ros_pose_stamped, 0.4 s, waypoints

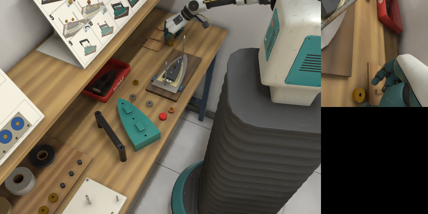R 359 -533 46, 20 -25 -95, 77 63 0, 21, tips 15 22 124, 16 72 125, 6 43 74, -10 40 66, -21 39 60. Base. Camera 279 650 1035, 7 -61 -79, -99 -12 1
pose: {position: {x: 0.3591, y: -0.5331, z: 0.0456}, orientation: {x: 0.422, y: 0.892, z: -0.068, w: 0.146}}
gripper: {position: 0.0206}
thumb: {thumb_x: 0.0154, thumb_y: 0.0221, thumb_z: 0.1245}
index: {index_x: 0.0156, index_y: 0.0720, index_z: 0.1252}
middle: {middle_x: 0.0063, middle_y: 0.0434, middle_z: 0.0744}
ring: {ring_x: -0.0100, ring_y: 0.0399, ring_z: 0.0663}
little: {little_x: -0.0208, little_y: 0.0388, little_z: 0.0597}
base: {forward: 0.0000, left: 0.0000, turn_left: 0.000}

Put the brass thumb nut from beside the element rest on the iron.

pose: {position: {x: 0.3593, y: -0.5345, z: 0.0449}, orientation: {x: 0.414, y: 0.895, z: -0.068, w: 0.151}}
gripper: {position: 0.0214}
thumb: {thumb_x: 0.0155, thumb_y: 0.0214, thumb_z: 0.1246}
index: {index_x: 0.0154, index_y: 0.0727, index_z: 0.1252}
middle: {middle_x: 0.0063, middle_y: 0.0434, middle_z: 0.0746}
ring: {ring_x: -0.0100, ring_y: 0.0400, ring_z: 0.0665}
little: {little_x: -0.0213, little_y: 0.0388, little_z: 0.0596}
base: {forward: 0.0001, left: 0.0002, turn_left: 0.000}
